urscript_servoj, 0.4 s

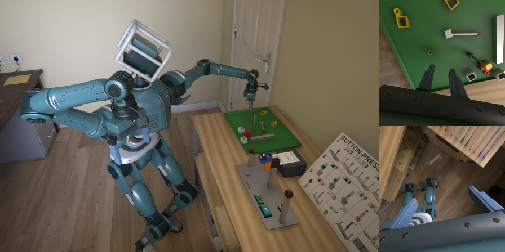R joints 2 132 25 98 -43 105 -156, 328 -351 437, 0 0 -100, 0 -100 0, 110. L joints 96 98 -98 92 -91 85 12, 333 590 117, 5 1 -100, 31 -95 0, 31. Torso joints 346. Base. Camera 824 -741 916, -49 67 -56, 82 57 -4
servoj([0.0360, 2.3014, 0.4440, 1.7148, -0.7465, 1.8259, -2.7254]) # right
rq_move(0) # right
servoj([1.6681, 1.7090, -1.7036, 1.6099, -1.5913, 1.4885, 0.2160]) # left
rq_move(184) # left
set_torso([0.346])
set_base([0.000, 0.000, 0.0000])

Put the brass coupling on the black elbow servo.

servoj([1.5767, 1.6215, -1.7816, 1.3825, -1.5372, 1.3720, 0.0246]) # left
